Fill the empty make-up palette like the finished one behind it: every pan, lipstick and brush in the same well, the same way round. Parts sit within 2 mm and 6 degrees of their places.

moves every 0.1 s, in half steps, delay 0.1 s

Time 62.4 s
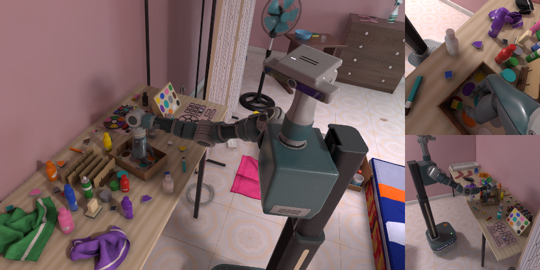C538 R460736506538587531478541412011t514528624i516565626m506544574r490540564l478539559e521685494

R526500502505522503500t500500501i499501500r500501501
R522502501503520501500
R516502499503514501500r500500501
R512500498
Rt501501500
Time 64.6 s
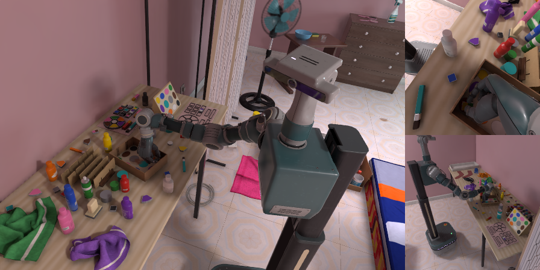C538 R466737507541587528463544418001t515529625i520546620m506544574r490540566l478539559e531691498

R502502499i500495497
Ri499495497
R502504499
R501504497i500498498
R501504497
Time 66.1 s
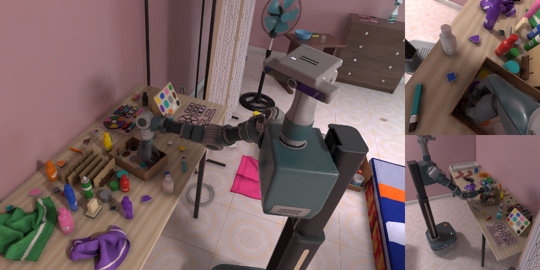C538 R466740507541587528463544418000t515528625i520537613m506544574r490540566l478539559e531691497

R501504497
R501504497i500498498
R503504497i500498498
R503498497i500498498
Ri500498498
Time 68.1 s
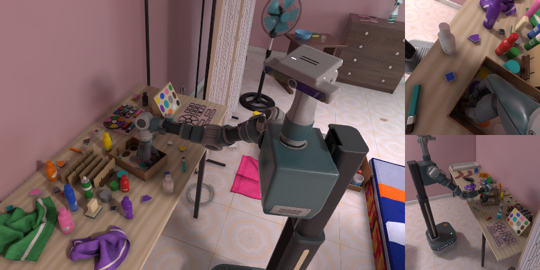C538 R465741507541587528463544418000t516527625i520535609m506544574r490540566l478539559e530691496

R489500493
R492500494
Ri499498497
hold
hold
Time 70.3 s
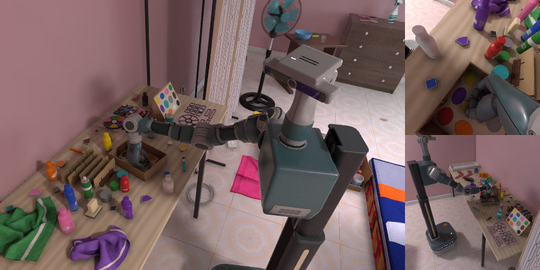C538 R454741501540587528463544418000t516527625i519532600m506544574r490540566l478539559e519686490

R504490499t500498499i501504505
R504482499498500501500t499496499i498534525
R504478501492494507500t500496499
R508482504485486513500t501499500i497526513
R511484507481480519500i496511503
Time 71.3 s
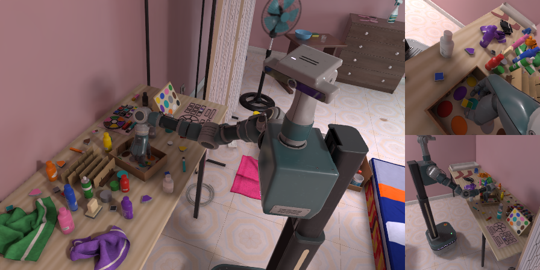C538 R455736504516598515476518405017t515524624i516569625m506544575r490540566l478539559e526688496

R509496508481480519500
R508496506482482516500
R507498502487486513500
R505498503492492507500
R504498501497496503500
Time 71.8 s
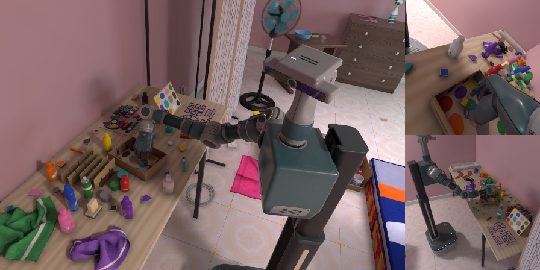C538 R456735505501600501489501401017t515524624i516569625m506544575r490540566l478539559e529689498

hold
R501498497
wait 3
R501498497500504500500
R501502497500516500500
R501506496500528500500
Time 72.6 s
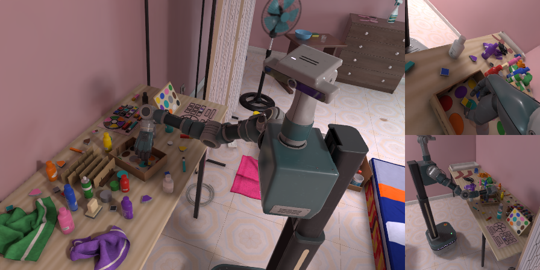C538 R456735505500600500490500401017t515524624i516569625m506544575r490540566l478539559e529689498

R501510497500522500500
R501510497
R501510497
R501512497
R501510497
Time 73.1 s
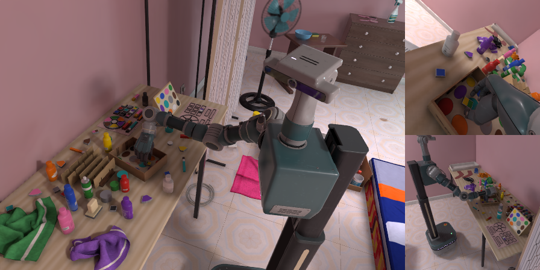C538 R456738505500600500477500403017t515524624i516569625m506544575r490540566l478539559e532691498

R501510497
R503510497
R503510497
R501510497
R502498499i499501500
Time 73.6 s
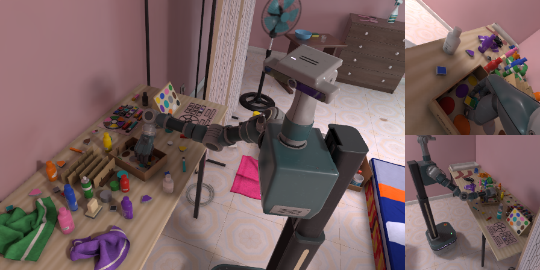C538 R455741505500600500477500403017t515524624i516569625m506544575r490540566l478539559e532692497

hold
hold
R503498497
hold
hold
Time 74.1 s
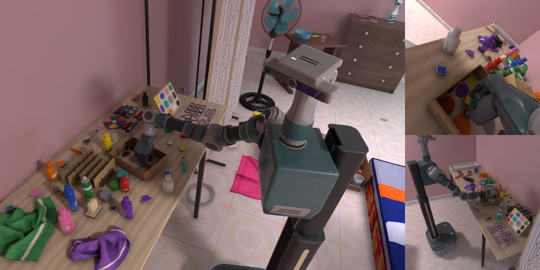C538 R455741505500600500477500403017t515524624i515569625m506544575r490540566l478539559e532692498

hold
Rt500504500i500496500
R501496497t500505500
Ri500495500
Rt500504500i501495500
Rt500504500i501495500
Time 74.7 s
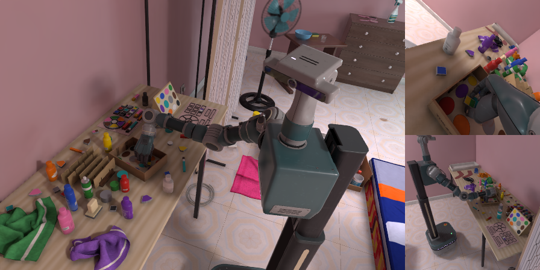C538 R455740505500600500477500403010t515529624i515565625m506543574r490540566l478539559e532692498

Ri500495500
Rt500501499i500498499
Rt500506498i500494498m500500497r500500498l501501498
Ri501494498r500500497
Rt500507498i501494498m500500497l501500497
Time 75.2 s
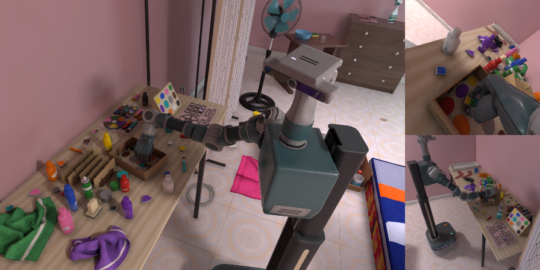C538 R455740505500600500477500403008t515530624i515562625m506544573r490540565l479539558e532692498

Rm500500497r500500497l500500498
Rm500500497r500500497l500500498
R502496499m500500497r500500497l500500498
R504482499
R506466500500504500500t501506499m500500497r500501497l500501498
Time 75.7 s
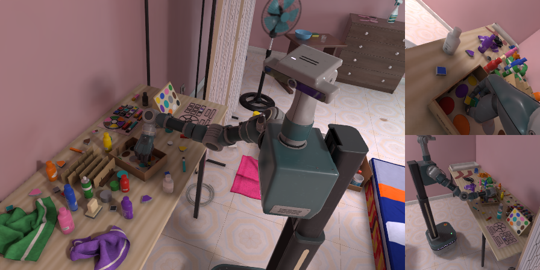C538 R455740505500600500477500403007t515531624i516562625m506544568r491540561l479540555e532692498

R517448507500514500500
R531436517500528500500
R548432530500544500500m500501498r499501499l500501499
R561438539498556501500
R570458546500564500500
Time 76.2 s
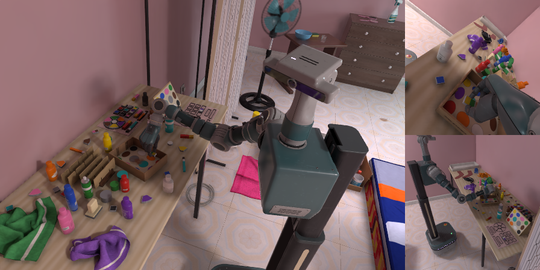C538 R462726510500600501455500411008t515531624i516562625m506545565r490541558l478541553e541694501

R573482547500566500500e593534501
R573500547500568500500e590536487
R572508546499568498500e585536476
R568510545499564498500
R562512541500558500500
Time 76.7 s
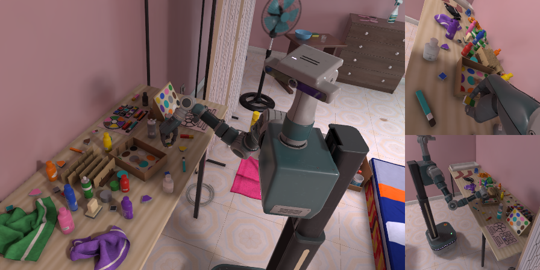C538 R481723522500600500413500451008t515531624i516562625m506545565r490542558l478541553e565703501

R554510537500550500500
R547510529500542500500
R535510522502532499500
R526512515502524499500
R515508508502514499500
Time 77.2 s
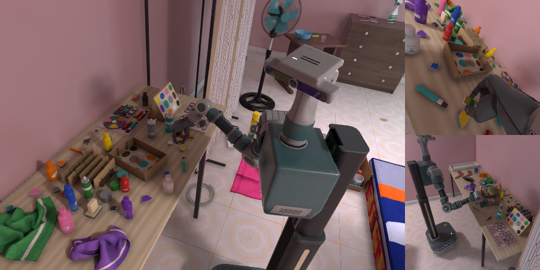C538 R492726530499600500401500487008t515531624i516562625m506545565r490542558l478541553e578708494

hold
hold
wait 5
B500499500
B500495500
B499490500
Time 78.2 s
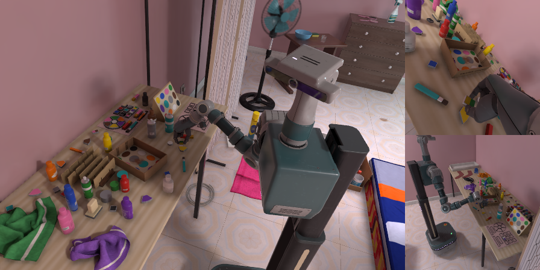C538 R493727531500600501400500491008t515531624i516562625m506545565r490542558l478541553e579709492

R500500500 B498483500
B498477500
B498472500
B498468500
B497464500
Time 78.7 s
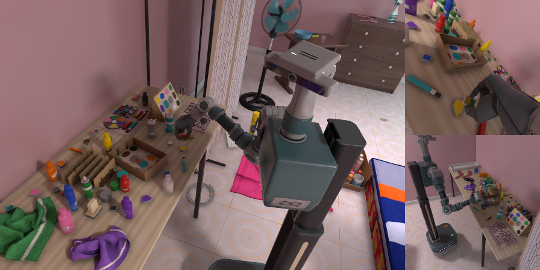C538 R495727540500600501400500491008t515531624i516562625m506545565r490542558l478541553e580709501

B497459500
B496455499
B496452499
B496450500
B496448500
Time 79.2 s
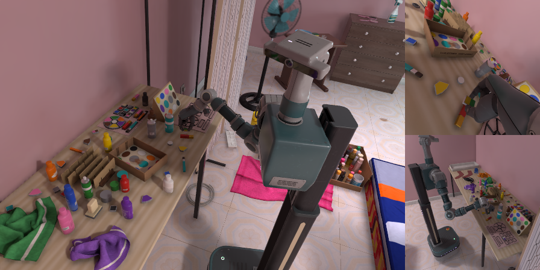C538 R498727561500600501400500491008t515531624i516562625m506545565r490542558l478541553e584709522

B496446500
B496446500
B496445500
B495446500
B495447499
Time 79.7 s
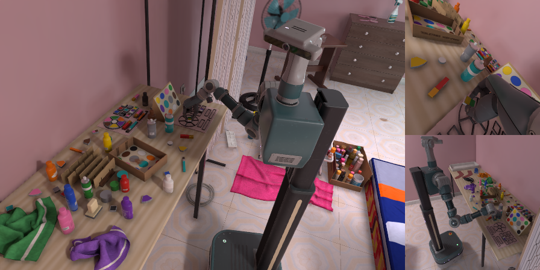C538 R502727588500600501400500491008t515531624i516562625m506545565r490542558l478541553e588709549

B496449500
B497451500
B497453500
B496457499
B496461500
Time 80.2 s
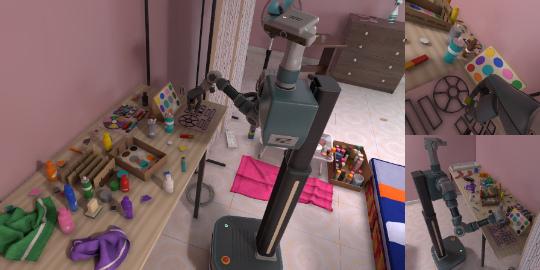C538 R506727614500600501400500491008t515531624i516562625m506545565r490542558l478541553e592709575

B497465500
R503498495500500500500 B498469500
B498475500
R501498497 B498480500
B499486500
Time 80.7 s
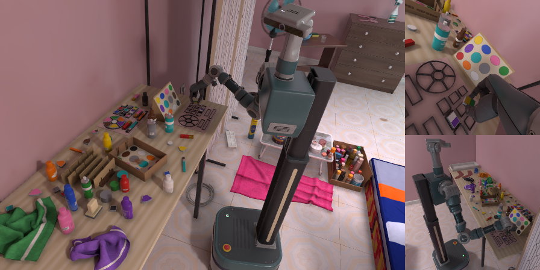C538 R509727631500600500400500492008t515531624i516562625m506545565r490542558l478541553e595709592

B500491500
hold
hold
hold
hold
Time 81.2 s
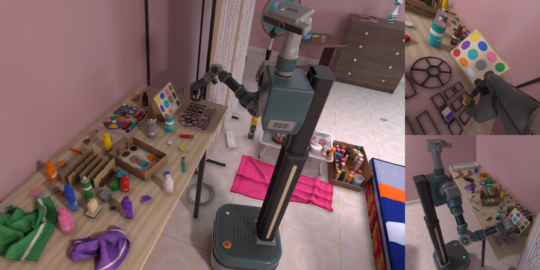C538 R509727635500600500400500491008t515531624i516562625m506545565r490542558l478541553e595709596

hold
R509496503500508500500
R520496508500518500500
R534502512500528500500
R541510516500536500500
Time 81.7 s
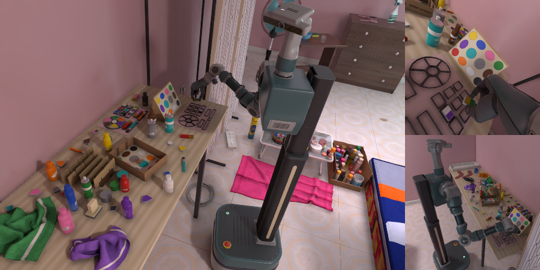C538 R511727636500600500400500497008t515531624i516562625m506545565r490542558l478541553e596709595

R544518519500540500500
R542526520500538500500
R532532515500528500500
R521534508502520499500
R511528503
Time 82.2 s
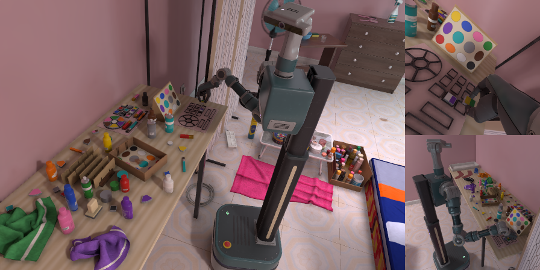C538 R521732640500600500404500527008t515531624i516562625m506545565r490542558l478541553e602713586

R506520498
R501510497500500500500
R499506498
hold
Rt501507498r500501499
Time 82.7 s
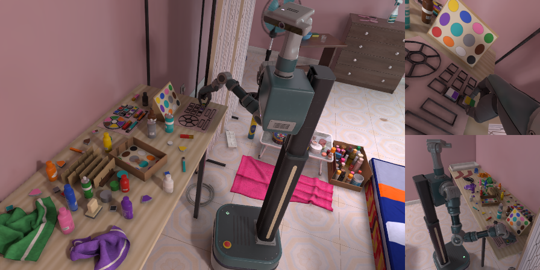C538 R522737641500600500405500532008t515531624i516562625m506545565r490542558l478541553e604714583

hold
hold
R501498496
R501500491500502500500
R503502489
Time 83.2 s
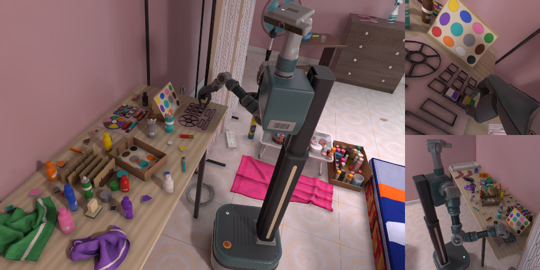C538 R522737641500600500405500532007t516531624i516562625m506545565r490542557l478541552e604714583

R501504491
R501506496
R501508497
R501506497
R501504497
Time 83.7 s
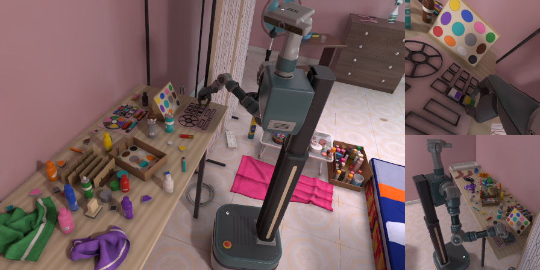C538 R522738640500600500405500533007t516531624i516562625m506545565r490542557l478541552e604715582

R501504497
R501504497
hold
R499502498
R499504498
R501498497
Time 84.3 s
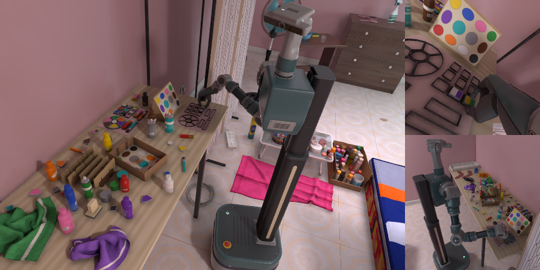C538 R522740639500600500405500533008t515531624i516562625m506545565r490542557l478541552e604715581

R501498497
hold
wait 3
Ri501495499
Rt500503499i500497499
Rt500499500i500500499
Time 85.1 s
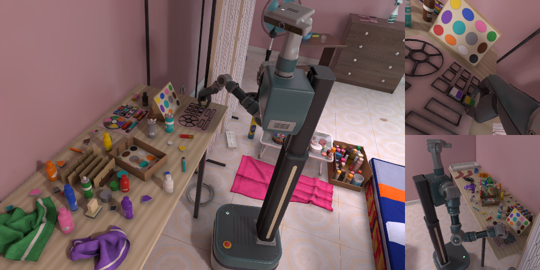C538 R522739639500600500405500533008t516531624i516562625m506545565r490542557l478541552e604715581

Ri500501500
Rt500498500i500502500
Rt500498500i500502500
Rt500498500i500502500
hold
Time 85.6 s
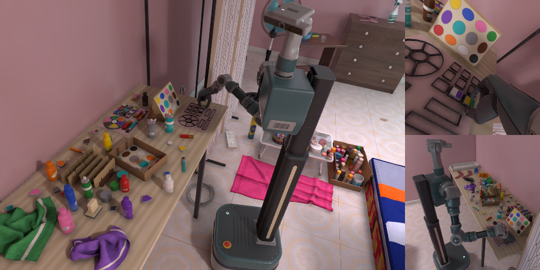C538 R522739639500600500405500533011t515528624i516564625m506545564r490542557l478541552e604715581

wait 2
Ri499502501
R499496498
Ri499503501
R500496500i500503500
hold
R500494500
R501492497
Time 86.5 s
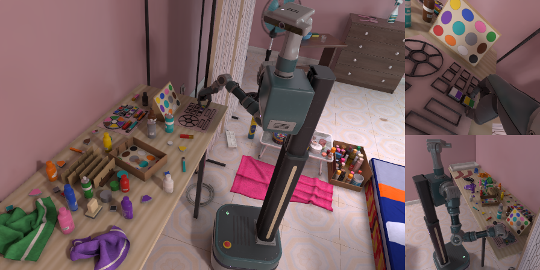C538 R522739640500600500405500533013t515528624i515566625m506545564r490542557l478541552e604715581

R501490497i500501500
R501488497t500499500m500499504r500500502l500500502
R501488497m500499506r500500504l500500503
Rm500498505r500499503l501498505
Rt500499500m500499504r500499502l500499503
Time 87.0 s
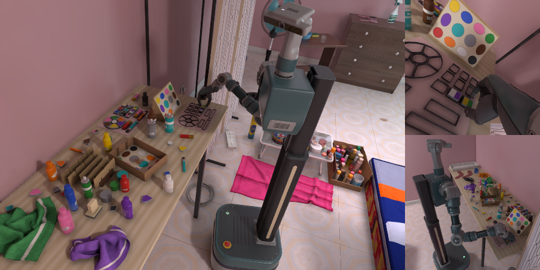C538 R522737639500600500405500533014t515527624i516567625m506544568r490542559l478541554e604714582

Rm500499503r500498504
Rt500498500i499501500m500500502l500500502
R499490498m500501502r500499503
R499474498r500500502
R492464488500490500500m500501502
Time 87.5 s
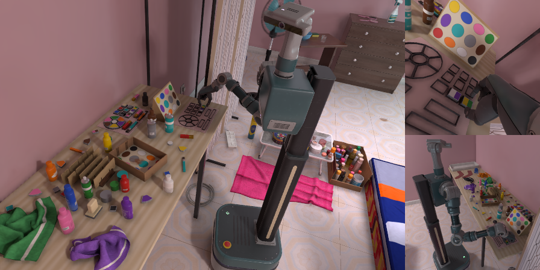C538 R522736639500600500405500533015t515525624i515568625m506543573r490540564l478540558e604714582

R480462471500474500500l501499501
R465466453500456500500
R453468442500444500500
R449470435500438500500
R448468431500434500500e460480545
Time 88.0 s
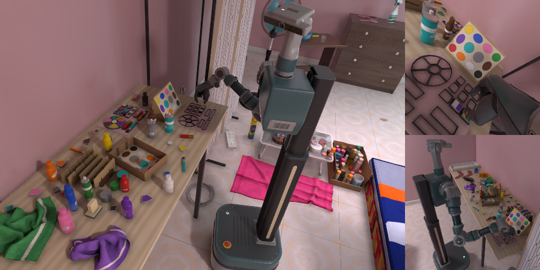C538 R516728631500600500400500506016t515525624i515569625m507543574r490540566l479539560e602711590

R446468427498432501500e451480542
R446468425498432501500e442478542
R448468425498434501500e437476540
R449466424500434500500e431476533
R448466420498434501500
